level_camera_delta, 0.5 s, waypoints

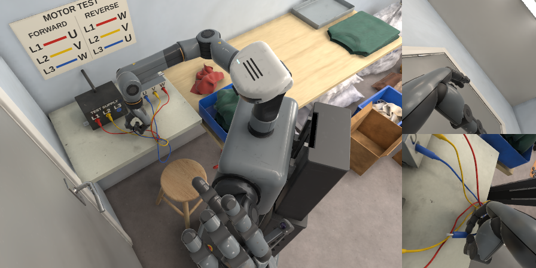R -287 921 650, -57 76 -31, 79 61 4, 0, tips 15 36 107, 24 51 109, 6 44 69, -13 40 62. L 6 303 119, -57 -58 58, -18 78 60, 96, tips 17 13 122, 29 -106 123, 6 -107 125, -18 -107 121. Base. Camera 986, -1 83 56, 100 1 0

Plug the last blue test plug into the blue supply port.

R474509538501501499500t502504498i499495497m500500499r500500500 L499500500500500500500t500500500i500500500m500500500 B500500500
